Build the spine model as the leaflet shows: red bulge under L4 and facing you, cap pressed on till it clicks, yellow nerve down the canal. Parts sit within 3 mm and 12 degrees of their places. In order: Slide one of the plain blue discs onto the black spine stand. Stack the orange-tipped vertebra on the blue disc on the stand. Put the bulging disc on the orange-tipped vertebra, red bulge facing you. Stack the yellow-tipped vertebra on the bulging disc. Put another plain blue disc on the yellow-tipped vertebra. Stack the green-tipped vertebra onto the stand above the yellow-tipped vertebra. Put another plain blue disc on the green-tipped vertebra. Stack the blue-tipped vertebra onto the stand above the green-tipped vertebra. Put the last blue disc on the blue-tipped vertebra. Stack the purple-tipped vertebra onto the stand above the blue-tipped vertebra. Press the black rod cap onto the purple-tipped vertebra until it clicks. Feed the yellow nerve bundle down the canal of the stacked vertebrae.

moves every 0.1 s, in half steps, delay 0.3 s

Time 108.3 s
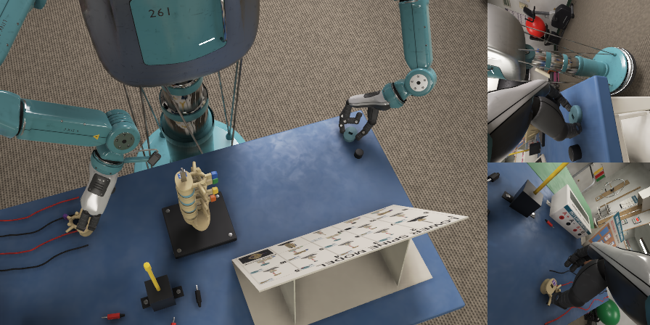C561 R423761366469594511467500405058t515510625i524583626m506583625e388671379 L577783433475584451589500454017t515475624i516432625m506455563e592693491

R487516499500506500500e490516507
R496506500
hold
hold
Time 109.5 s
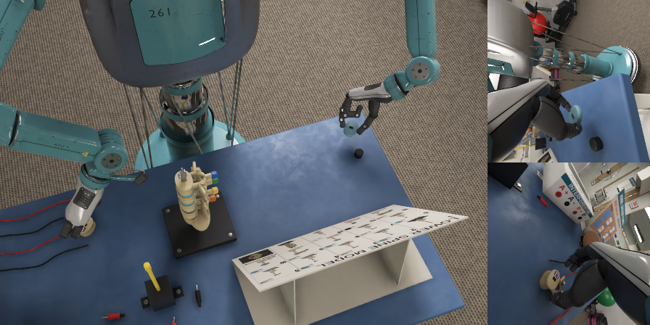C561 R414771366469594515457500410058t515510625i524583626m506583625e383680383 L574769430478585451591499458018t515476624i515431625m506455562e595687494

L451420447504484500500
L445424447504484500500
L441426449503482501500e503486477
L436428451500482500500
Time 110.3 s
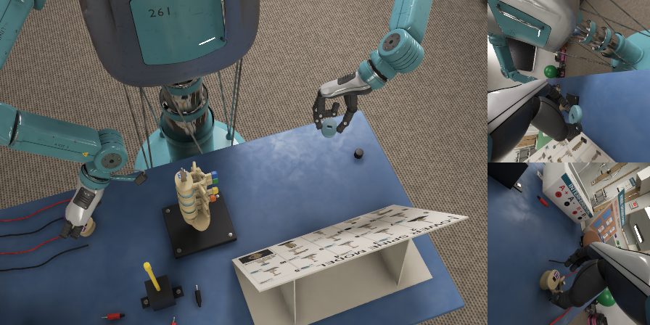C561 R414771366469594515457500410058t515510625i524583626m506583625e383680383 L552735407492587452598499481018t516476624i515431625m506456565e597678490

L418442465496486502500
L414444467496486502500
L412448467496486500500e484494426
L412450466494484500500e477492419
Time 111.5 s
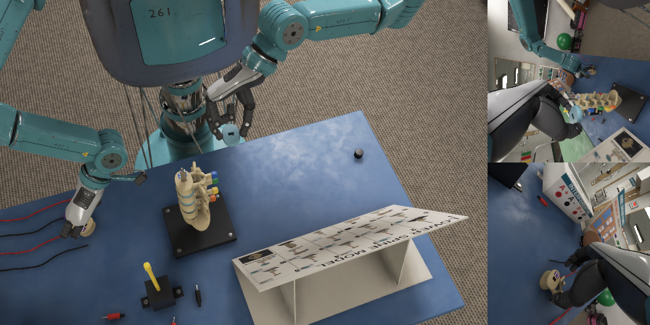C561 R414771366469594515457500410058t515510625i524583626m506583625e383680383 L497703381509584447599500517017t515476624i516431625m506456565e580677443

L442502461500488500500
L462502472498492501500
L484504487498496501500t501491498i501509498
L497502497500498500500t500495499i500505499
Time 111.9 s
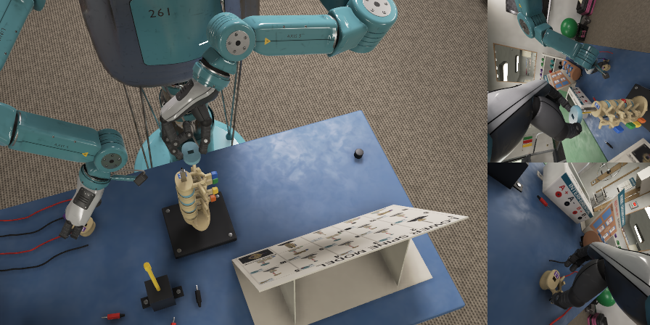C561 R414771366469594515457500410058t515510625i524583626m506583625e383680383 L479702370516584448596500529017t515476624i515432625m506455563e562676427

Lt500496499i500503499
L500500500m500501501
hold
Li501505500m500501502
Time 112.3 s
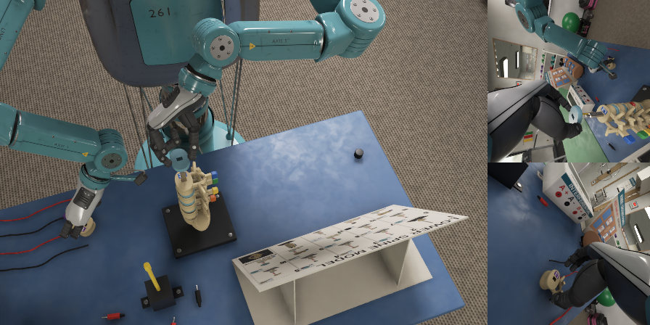C561 R414771366469594515457500410058t515510625i524583626m506583625e383680383 L476703368518584448595500532018t515476624i515431625m506455563e556676424

hold
hold
hold
L502512499
L504524498499500498500
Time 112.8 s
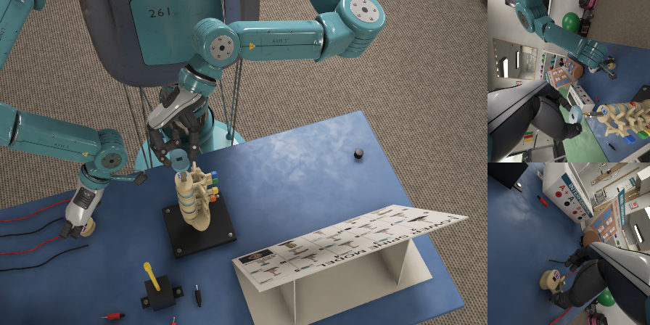C561 R414771366469594515457500410058t515510625i524583626m506583625e383680383 L476703368517584448595500532017t515476624i515431625m506456565e556676424

L502528499
L502524499499500498500
L500522500
L500520500
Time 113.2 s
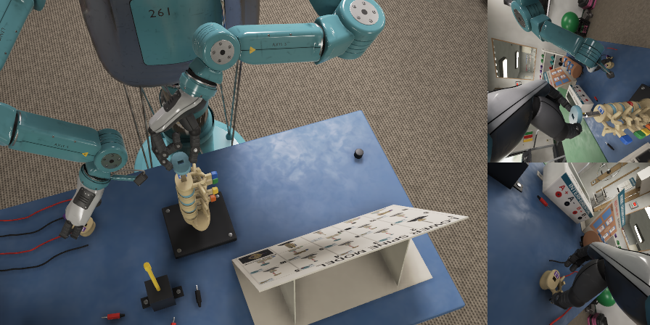C561 R414771366469594515457500410058t515510625i524583626m506583625e383680383 L476706368518584448595499532017t515476624i516431625m506456565e556677424

L500518500
L500516500
hold
hold
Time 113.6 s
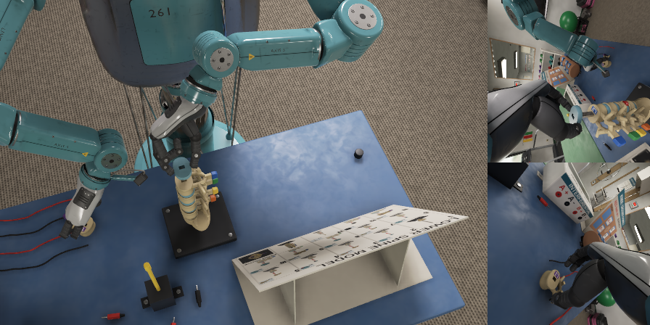C561 R414771366469594515457500410058t515510625i524583626m506583625e383680383 L476711368519583448595499532017t515476624i516431625m506456565e556680425

L502500499
hold
hold
L500512500
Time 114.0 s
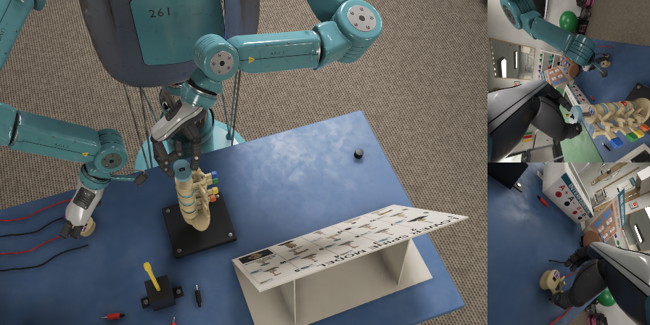C561 R414771366469594515457500410058t515510625i524583626m506583625e383680383 L476712368518583448595499532017t515476624i516431625m506456565e556681425

L500522500
L500530500
L500530500
L500526500
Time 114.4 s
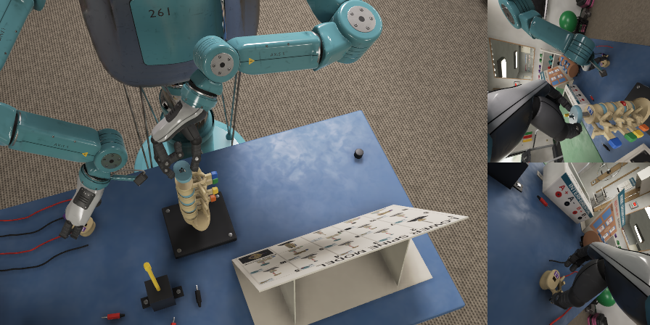C561 R414771366469594515457500410058t515510625i524583626m506583625e383680383 L476714368518583448595499532017t515476624i516431625m506456565e556682425

L500518500
L500510500
hold
hold
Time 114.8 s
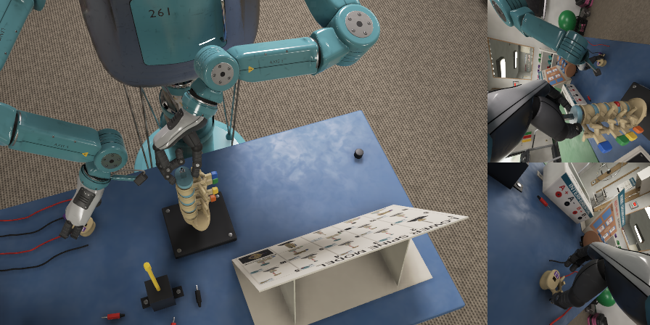C561 R414771366469594515457500410058t515510625i524583626m506583625e383680383 L476720368518583448595499532017t515476624i516431625m506456565e556685426

R500510500t500502500i500497500m500497500 Lt500496500
R501522497t500503500i500498500m500498500 Lt500499500i500501500
R501534497t501510499i499495499m500495499 Lt500501500i500499500
R501536497t500502500i500499500m500499500 Lt500501500i500498500
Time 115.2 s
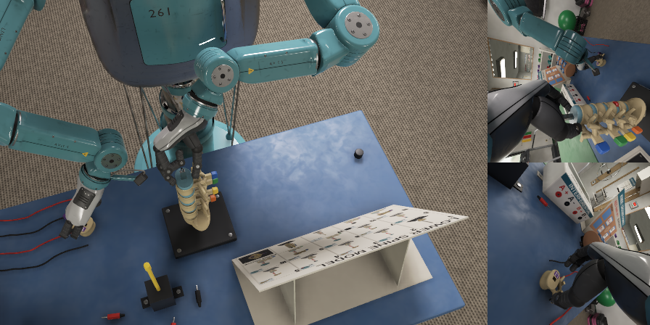C561 R414771366469594515457500410058t515511625i524583626m506583625e383680383 L476720368518583448595499532017t515476624i515431625m506456565e556686427

R500532500t500499500 Lt500502500i500498500
R500524500 Lt500502500i500498500
Lt500503500i500496500m500500501
R500504500 Li500497500m500501505
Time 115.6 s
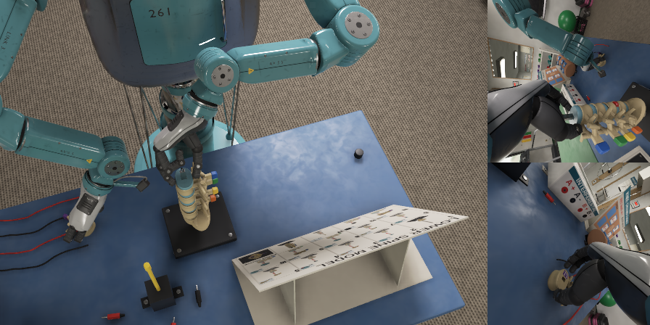C561 R415778365469594515457500410049t516516624i524580625m506580625e385684383 L476720368518583448595499532020t515477624i515429626m506456565e556686427

Lm500500506
R500500500500502500500t500506500i500494500m500495500 Lt500501500m500500506
Rt500511500i500489500m500489500 Lm500500504
Rt500512500i500488500m500488500
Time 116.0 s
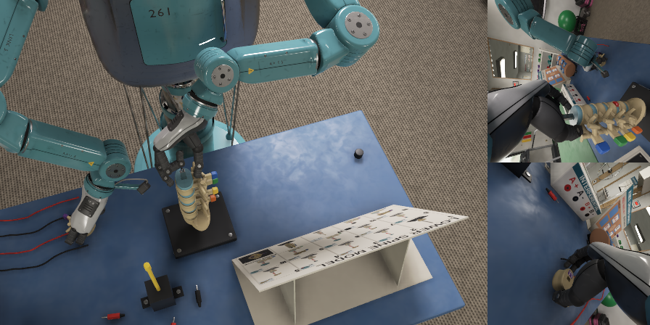C561 R414781366469594515457500410052t515514624i524580626m506580625e386686383 L476720368518583448595499532024t515480624i515426626m506456567e556686427

Rt500504499i500498499m500499499 Lm500500502
Rt501512497i499497498m500498498
Rt502520495i499493498m500494497
Ri499491498m500491497 L500494504t501505500i500495500
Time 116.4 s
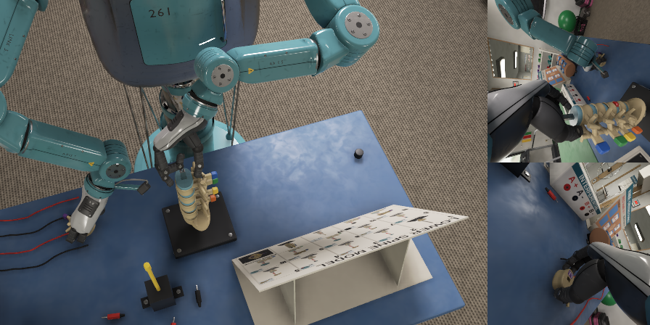C561 R415780365469594515456500410038t515519625i524572626m506572626e386686383 L476720368518583448595499532024t515481624i515425626m506457573e556686427

Rt501519495i499488498m500489497 L497480512
Rt501519496 L499466524t500504500e507478497
Ri498489498 L506452539i500499500e517470499
L531458548503496501500t500495500i500505500
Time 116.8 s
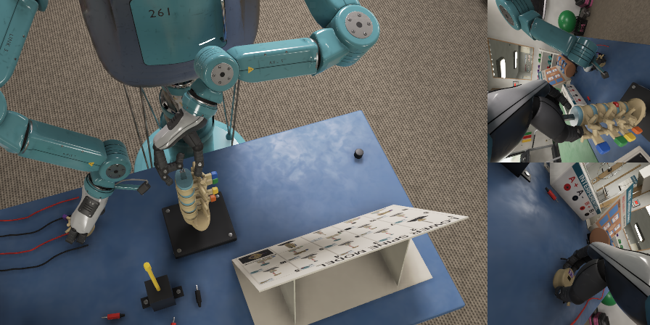C561 R415781366469594515456500410036t516522624i524573625m506574625e386686383 L476719368518583448595499532028t515483624i515423626m506457574e556686427

L564482549506494504500
L587504546508492503500i500505500
L595516545508492503500t500495499i500506499m500500499
L595524540510492504500t500499500i500501500m499500500
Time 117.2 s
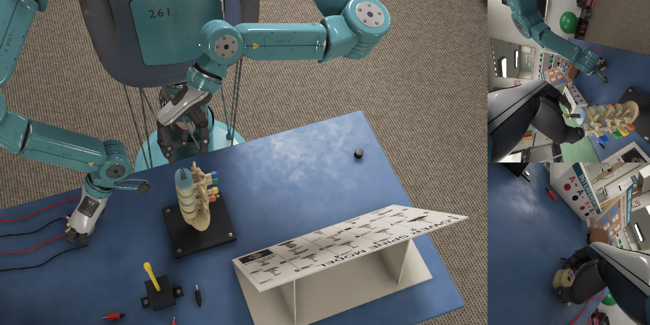C561 R414781366469594515456500410036t515521624i524572625m507573625e386686383 L479711376519584449595499533030t515484624i515422626m506457574e561681427

L594528538510490504500
L592536537510488504500
L591542535511488506500
L588544534512488508500m501500500
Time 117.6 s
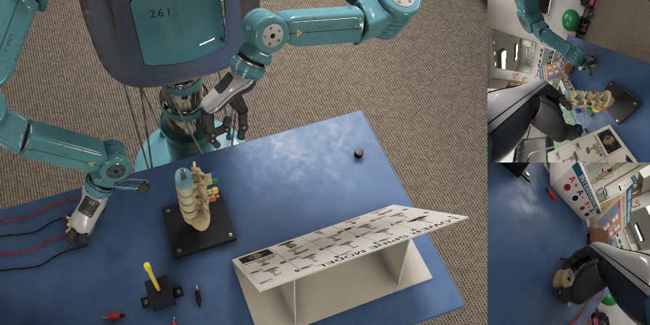C561 R414781366469594515456500410036t515521624i524572625m507573625e386686383 L501715386519588455592500539022t516479624i515428625m506457574e577683442

L588546533514488507500
L587550531514488507500e533482584
L584554530512488508500
Rt502521495m499491498 L584556530512486508500
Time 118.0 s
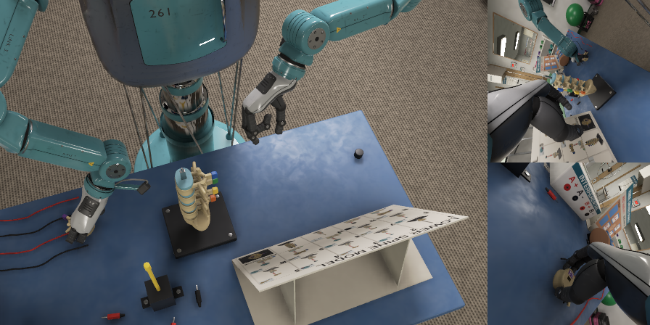C561 R415781366469594515456500410036t515521624i524572625m507573625e386686383 L520724394518592464588501547023t515480624i516427626m506457574e590684462

L585556532513486510500
L584556530513486510500
L582558530513486510500
L584558530513486510500
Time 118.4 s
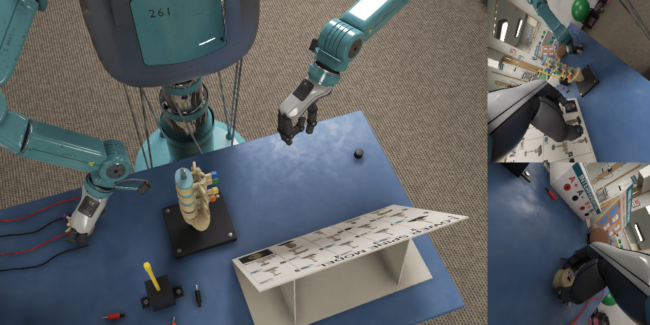C561 R415781366469594515456500410036t515521624i524572625m506573625e386686383 L536734401515595473584502554023t515480624i515427626m507457574e596680479

L584558530513486510500
L584558530511486511500
L584560530511486511500
L580556529511488511500
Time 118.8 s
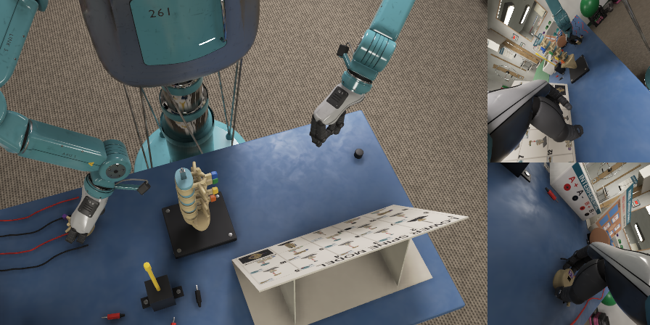C561 R414781366469594515456500410036t515522624i524572625m506573625e386686383 L556748408509599485577502564023t515480624i515427626m507457574e597678491

L574552527509488511500
L564544523508490510500
L546532516505492507500
L525518509
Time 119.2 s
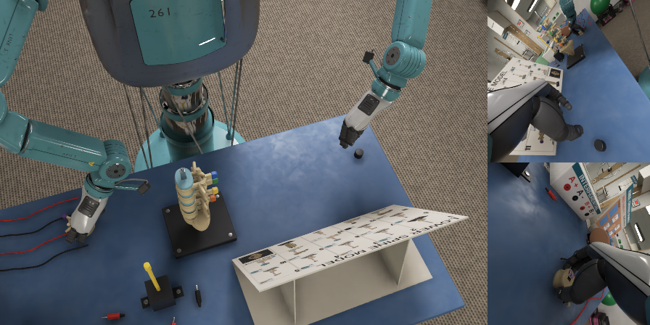C561 R415781366469594515456500410036t515522624i524572625m506573625e386686383 L573760415502600494570503571023t515480624i515427626m507457574e597679495

hold
L501502502502500499500
L500500500
hold
